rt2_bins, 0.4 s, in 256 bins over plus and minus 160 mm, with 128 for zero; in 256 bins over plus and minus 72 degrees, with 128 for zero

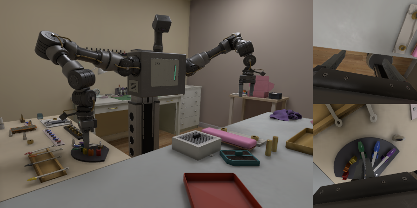R 283 -539 33, 0 0 -100, -99 11 0, 6. L 433 419 212, 0 0 -100, 0 -100 0, 110. Base. Camera 1108 -757 365, -80 57 -18, 58 82 2

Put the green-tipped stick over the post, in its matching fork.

0 128 128 128 128 128 128 206 128 128 128 128 128 128 0 128 128 128
